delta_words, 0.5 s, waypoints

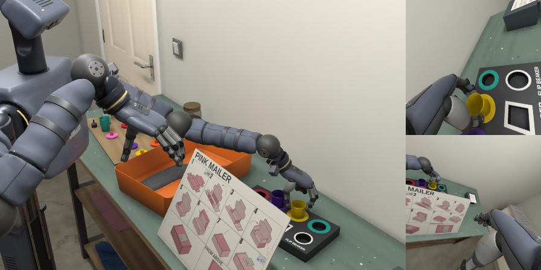R -117 462 833, 0 100 0, 100 0 -1, 96, tips 15 -12 123, 21 106 124, 4 106 125, -13 107 122, -28 104 102. L 289 825 1159, 0 100 -1, -99 0 14, 41, tips 15 -18 125, 24 -74 125, 6 -73 125, -10 -42 56, -22 -41 51. Base. Camera 1783, -1 44 90, 100 2 0

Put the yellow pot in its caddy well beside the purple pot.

R right 0 tipaway 0 L up 1 near 1 open 3t500502500i500498500m500498500r500501500l500500500 B500500500
